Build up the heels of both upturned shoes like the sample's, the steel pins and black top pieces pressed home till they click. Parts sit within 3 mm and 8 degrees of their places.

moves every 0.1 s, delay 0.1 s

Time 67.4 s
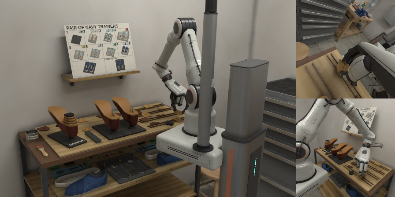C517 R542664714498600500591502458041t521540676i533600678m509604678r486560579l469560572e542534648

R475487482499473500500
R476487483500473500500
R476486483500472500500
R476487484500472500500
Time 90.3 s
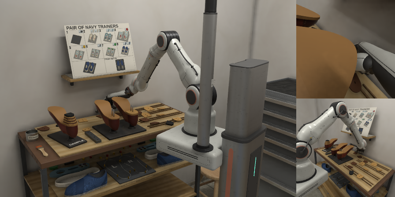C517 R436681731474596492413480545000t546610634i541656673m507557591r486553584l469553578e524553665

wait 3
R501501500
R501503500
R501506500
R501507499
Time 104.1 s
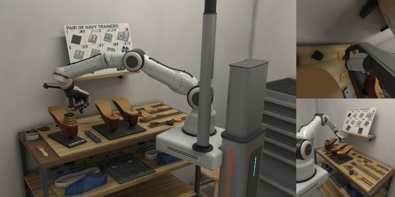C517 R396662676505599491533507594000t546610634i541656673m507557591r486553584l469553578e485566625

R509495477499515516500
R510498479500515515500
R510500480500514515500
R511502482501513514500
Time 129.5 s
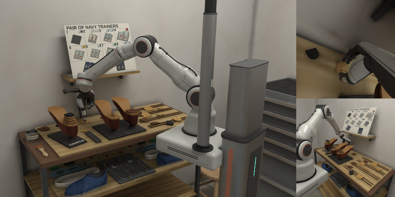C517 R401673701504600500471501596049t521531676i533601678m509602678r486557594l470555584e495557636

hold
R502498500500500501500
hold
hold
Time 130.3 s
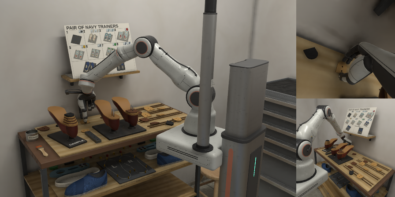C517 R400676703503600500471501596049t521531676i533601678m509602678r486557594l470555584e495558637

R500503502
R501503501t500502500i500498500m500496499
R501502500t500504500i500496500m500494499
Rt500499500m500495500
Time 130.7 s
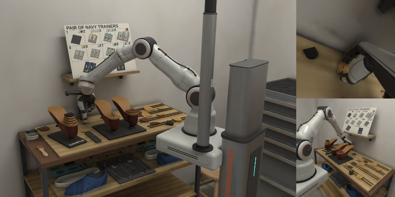C517 R400677703503600500470501595048t521531676i533600678m509600678r486557594l470555584e494559637

Rt500501500i500501500m499500500
Rt500505499i500499499m500498499r500500499l500500499
Rt501507499r500500496l500501497
Ri500498500l501500496
Rr500500496l501501496
Rr500501497
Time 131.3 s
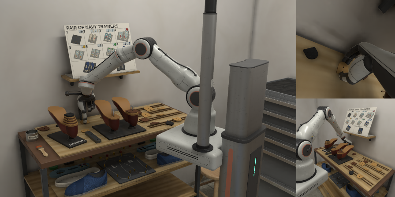C517 R400677703503600500470501595045t521533676i534599678m509599678r486557590l470556581e494559637

R502500500i500498500m500497500r500501497l500501498
Rt500505500
R502499500
Rt500505499i499497499m500496499r499501499l500500499
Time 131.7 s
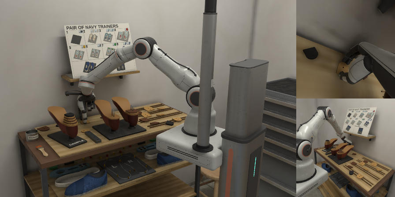C517 R400677703503600500470501595043t521535676i534598678m509599678r486558587l470557579e494559637

R502498500t500505499
Rt500505499i500497500m500495499r500501498
R501496500t500505499i500498500r500501498l501501498
R501494500i500498500r500501497
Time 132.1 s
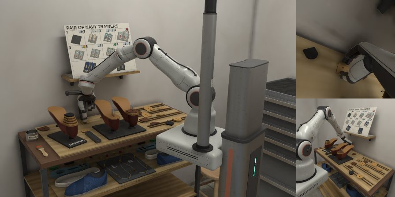C517 R400677703503600500470501595037t521538676i533596677m509597678r486559586l469557578e494559637

R501494500t501507498m499495498r500501497l500501498
R501495500t501507499i500498500r500501497l500501498
R501496500t501508499r499501497l500501498
Rm500494498r499501497l500501498
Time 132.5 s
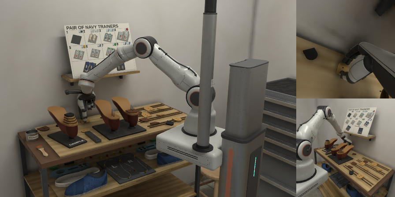C517 R400675703503600500470501595036t522539676i533594677m509597678r486560583l469558575e495558637

Rt500508498i500499499l500501498
Rr500501498
hold
hold
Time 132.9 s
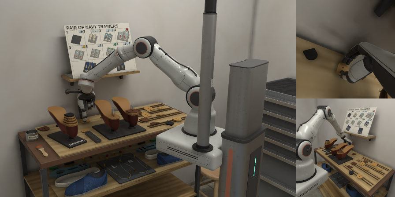C517 R400675703503600500470501595035t522539676i533593677m509598678r486561580l469560573e495558637

hold
R502498500
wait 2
R501499500
hold
R500496497
R499492494502502499500
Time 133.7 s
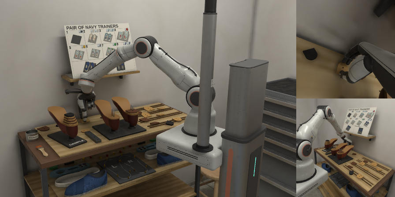C517 R400675703503600500470501595035t522539676i533593677m509598678r486561580l469560573e495557637

R497486488505505498500
R493482481507509497500
R492481478507511495500
R492483476507512494500
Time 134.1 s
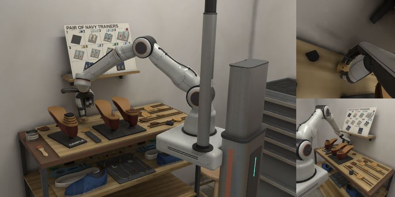C517 R398668698506600507480495598035t522539676i533593677m509598678r486561580l469560573e492558631

R494485476506513493500
R497485476506513493500
R504485476505515495500
R512485473504518497500
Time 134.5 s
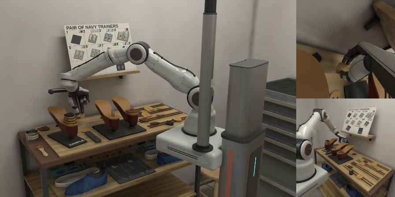C517 R396662689516598513495487599035t522539676i533593677m509598678r486561580l469560573e486564626

R518483470503520498500
R520479465501523500500
R520474466500525502500
R520470473499526502500
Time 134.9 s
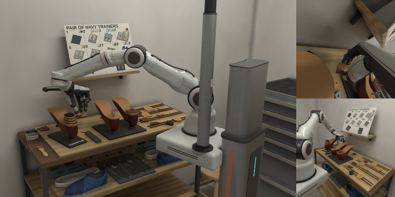C517 R403653674521597511529483594035t522539676i533593677m509597678r486561580l469560573e484566619

R523470480497527503500
R528472486496528504500
R535474490496529505500
R539478493497528505500
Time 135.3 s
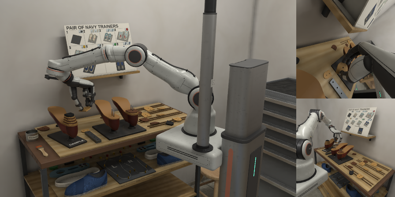C517 R413641665516599501566489575035t522539676i533593677m509597678r486561580l469560573e487561620

R543484496499527505500
R546490499500528504500
R546493501500529503500
R542496503501528503500
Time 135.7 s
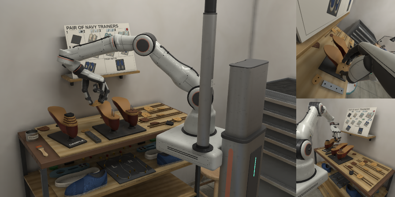C517 R428635664506600497589496546035t522539676i533593677m509598678r486561580l469560573e496551623

R540497505501528502500
R537497505501529501500
R535496505501529500500
R533497504500528499500
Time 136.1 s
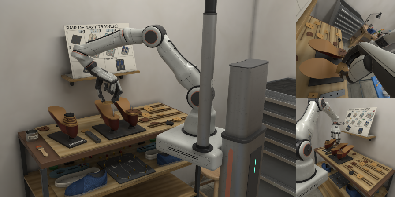C517 R444634665500600498600500505035t522539676i533593677m509598678r486561580l469560573e506543627

R532497504500529499500
R530497505500528499500
R528496505500528499500
R528496506500529500500
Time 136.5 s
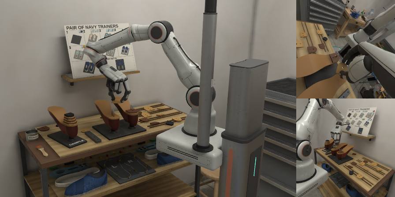C517 R459632668500600500591500458035t522539676i533593677m509598678r486561580l469560573e515538632

R527496506499528500500
R526496506499527500500
R523498506499526500500
R521502506499525499500
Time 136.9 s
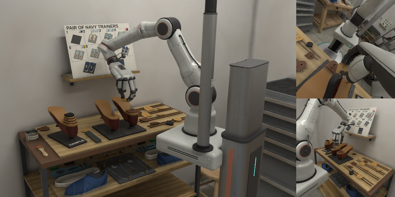C517 R469631670499600500565500424035t522539676i533593677m509598678r486561580l469560573e524534635

R516507505500520499500
R510508502500512500500
R506506500500505500500
hold
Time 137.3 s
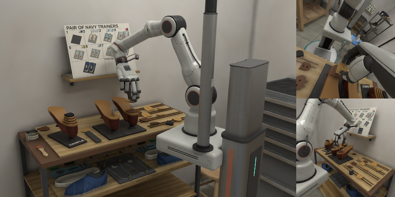C517 R475634672500600500543499410035t522539676i533593677m509598678r486561580l469560573e528533636

R501500500500500501500
hold
R501499499500500500500
R501501499
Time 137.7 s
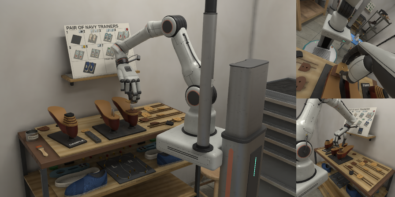C517 R475634672500600500543500409035t522539676i533593677m509598678r486561580l469560573e528533636

R502505500
R502507501
R502508501
R501506500
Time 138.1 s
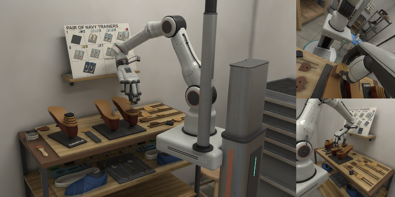C517 R475637672500600500543499410035t522539676i533593677m509598678r486561580l469560573e527534637

R501504499
R501502498
R501501498
R501502499
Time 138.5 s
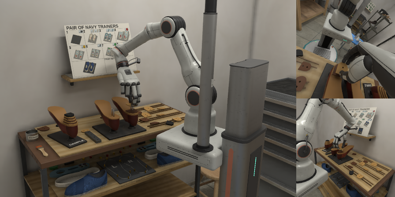C517 R475639672500600500543499410035t522539676i533593677m509598678r486561580l469560573e527534637

R501504499
R501504500
hold
hold
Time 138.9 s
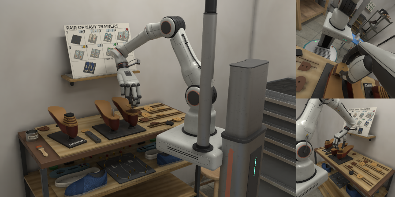C517 R475641672500600500543500409035t522539676i533593677m509598678r486561580l469560573e526534637

R501499499
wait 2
R501503500
R501506500
R501509499
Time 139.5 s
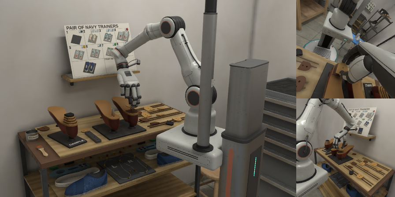C517 R475642672500600500543500410035t522539676i533593677m509597678r486561580l469560573e526534638

R501511499
R502512499
R502511499500500500500t500506499m500495498
R501507499t500502500i500499500m500498500
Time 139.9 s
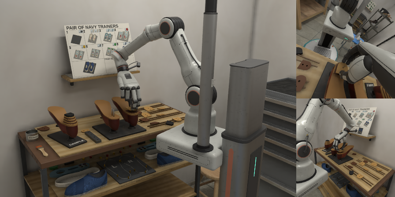C517 R475646672500600500542500409036t522539675i533594677m509598678r486561580l469560573e525535639

R501503499t500499500i500501500m500501500
Rt500499500i500502500m500502500
Rt500498500i500503500m500503500
Rt500498500i500503500m500503500
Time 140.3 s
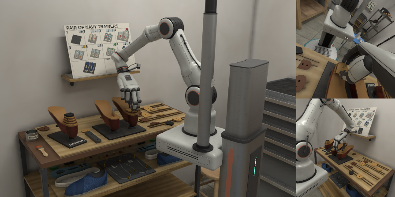C517 R475647672500600500542500409039t522537676i533595677m509599678r486561580l469560573e525535639

Rt500497500i500503500m500504500
Rt500497500
Rt500497500
hold
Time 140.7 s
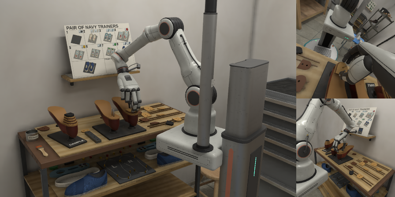C517 R475647672500600500542500409046t522534676i533598677m509603678r486561580l469560573e525535639

Rt500499500
Ri500501500r500499502l500499502
Rr500498503
Rt500498501i500503501r500499505l501497507
Ri500503501m500499500r500499504l501499505
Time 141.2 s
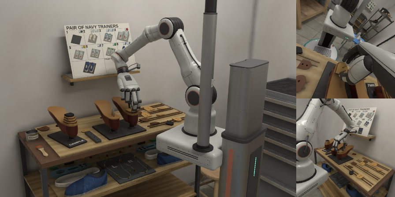C517 R475647672500600500542500409048t522533676i533600677m509604678r486559583l468558575e525535639

Rr500498509l501498507
Rl501498504
R501498500t500499500r500499506l501499504
R501492500
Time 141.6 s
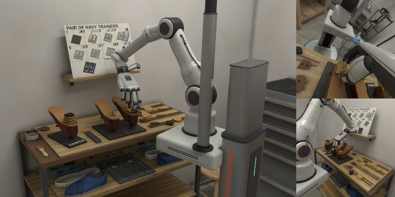C517 R475647672500600500542500409050t522531677i534602678m509603678r486557591l469556582e525535639

R502486500
R504480504500495500500i500501500r500500501l501500501
R507478509500489500500t500503500i500498500m500497500r500500502
R516486516500483500500i500499500m500498499r500500501
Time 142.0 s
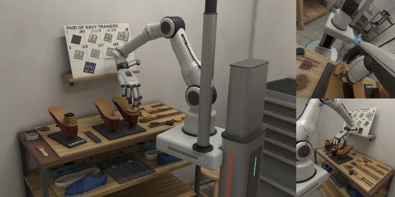C517 R477639674499600500550500413050t522531677i534602678m509602678r486557593l470556584e527534637

R524498521500477500500t500507499i500497500m500497499r500500498l500500499
R529510520500473500500t499500500i500501500m500499500r500500501l500500501
R529518517501472499500t500503499i500499500m500498500r500500499l501500500
R528523513501472499500t500498500m500500501r500500501l501500501
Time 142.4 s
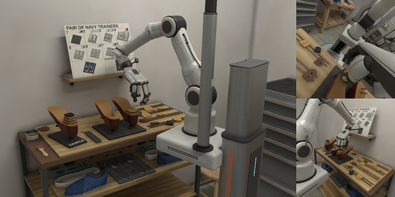C517 R488642683498600499579501438044t521534676i534601678m509599678r486557593l470556584e528533637

R526525511501472499500t500503500i500498500m500499500
R524527510500471499500t500507499i500496499m500497499r500501496l500500497
R521529511500471500500t501511498i500495499m500495498r500500496l501500496
R516529513501472500500t500497500i500501500m500501500r500500501l500500501
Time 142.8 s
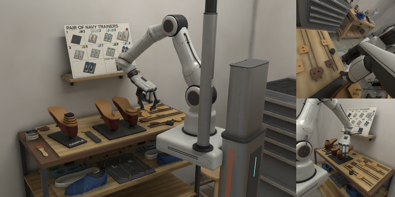C517 R497653687498600498596501472037t522539676i533598677m509597677r486558591l470556583e529532635

R512529515501471500500t499493501i500503501
R505527521500471500500t499491502i500503501l500500503
R499524527500472500500
R491517530501475500500
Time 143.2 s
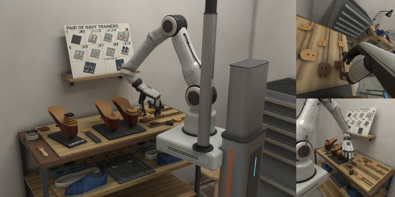C517 R500666697498600497598502519044t521534677i534599678m509599678r486557594l470556585e527533636

R486511528501480500500
R488508519501488500500
R493508510501494500500
R498505503
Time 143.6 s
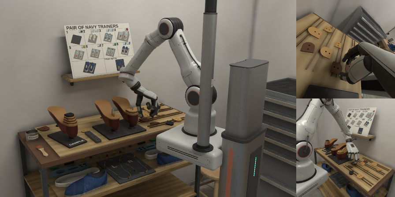C517 R495671706500600496592502539045t521533677i534599678m509599678r486557594l470556585e524536640

hold
hold
R499501502
R497504505
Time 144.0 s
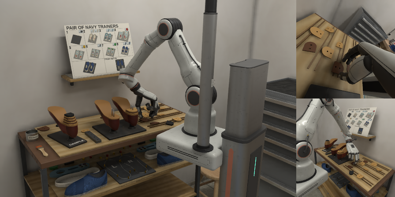C517 R494672706499600497592502539045t521533677i534599678m509599678r486557594l470556585e523537640

R496506508500501500500
R496507509
R497506506
R500505501t500505500i500498500m500498500
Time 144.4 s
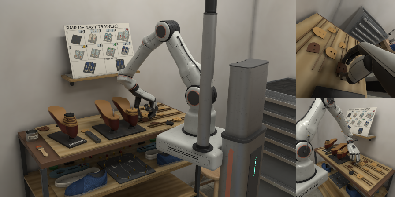C517 R492675710500600497592502538045t521533677i534599678m509599678r486557594l470556585e520540643

R501503499501500501500t500507500i500496500m500496500
Ri500496500
Rt500506500i500495500m500501500
Rt500507499i500495500
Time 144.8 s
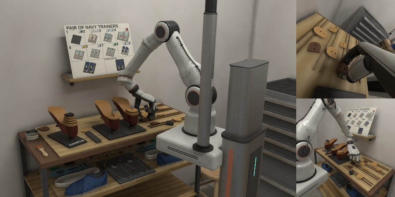C517 R492675709499600498592502539039t521537677i534596678m509598678r486557594l470556585e520540643

Ri500501500
R501501500t501508499i500501500
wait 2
R502500500t501506499
hold
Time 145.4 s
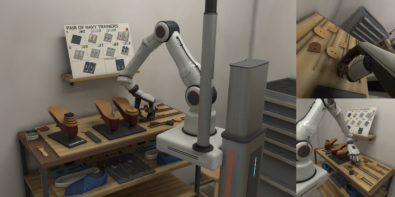C517 R492675710498600497592502539035t521542677i534596678m509599678r486557594l470556585e520540643

R502500499t501505500
R501499499t501500500i500498500
R501498499t501505498i499495499m500497499r500500498l500500498
R502497500t501509497i499493498m500495499r500500496l501500496
R501496500t500508498i499495499m500496499r500500496
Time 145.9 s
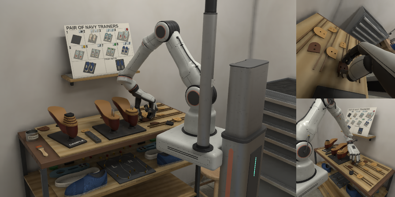C517 R492675710499600497592502538030t522545676i533594678m509598677r486557593l470556584e520539643

R501496499t500508498r500500496l501501496
R501495499t500506499m500496499r500500496l501501496
R501495500r500500496
Rr500501496l500501497
